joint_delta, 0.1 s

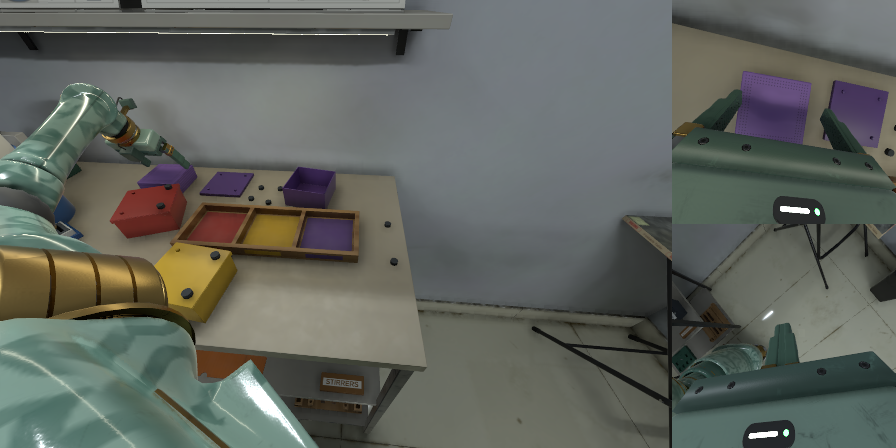R joints 121 130 -86 126 -112 99 -43, 294 -529 123, 49 9 -86, 16 -99 -1, 0. L joints 143 109 -106 62 100 -89 15, 306 832 75, 41 29 -87, 58 -81 0, 110. Torso joints 233. Base. Head 42 43. Camera 174 56 412, 54 49 -68, 67 -74 0

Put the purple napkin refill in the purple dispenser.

L498493486484488526499500 B500500500 E499500
